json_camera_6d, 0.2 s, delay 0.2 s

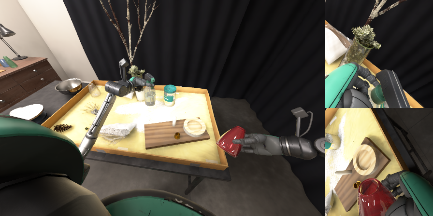R 280 129 434, -97 10 22, 23 16 96, 68, tips 14 6 124, 21 87 126, 4 91 125, -13 89 122, -28 85 109. L -76 -141 611, 82 -3 57, 52 45 -73, 41, tips 15 -8 124, 14 -82 125, 6 -45 63, -10 -42 56, -22 -42 51. Base. Head 20 44. Camera 592, 0 -72 -70
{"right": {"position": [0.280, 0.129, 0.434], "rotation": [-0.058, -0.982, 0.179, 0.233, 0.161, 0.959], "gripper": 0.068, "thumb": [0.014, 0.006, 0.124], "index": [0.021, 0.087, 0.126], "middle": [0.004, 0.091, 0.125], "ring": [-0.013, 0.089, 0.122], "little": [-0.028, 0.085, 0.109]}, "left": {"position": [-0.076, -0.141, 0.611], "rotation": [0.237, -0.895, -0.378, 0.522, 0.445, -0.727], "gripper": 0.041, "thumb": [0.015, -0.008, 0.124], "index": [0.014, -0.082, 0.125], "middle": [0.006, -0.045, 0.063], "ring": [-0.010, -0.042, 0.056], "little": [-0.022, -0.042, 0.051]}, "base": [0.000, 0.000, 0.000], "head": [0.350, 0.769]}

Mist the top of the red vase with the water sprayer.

{"right": {"position": [0.314, 0.082, 0.357], "rotation": [0.076, -0.860, 0.505, 0.448, 0.482, 0.753], "gripper": 0.053, "thumb": [0.015, 0.028, 0.122], "index": [0.020, 0.074, 0.125], "middle": [0.004, 0.083, 0.124], "ring": [-0.012, 0.084, 0.122], "little": [-0.028, 0.085, 0.109]}, "left": {"position": [0.025, -0.128, 0.575], "rotation": [0.279, -0.868, -0.410, 0.429, 0.495, -0.756], "gripper": 0.026, "thumb": [0.016, -0.019, 0.124], "index": [0.016, -0.070, 0.124], "middle": [0.006, -0.045, 0.063], "ring": [-0.011, -0.042, 0.057], "little": [-0.022, -0.042, 0.050]}, "base": [0.000, 0.000, 0.000], "head": [0.349, 0.769]}
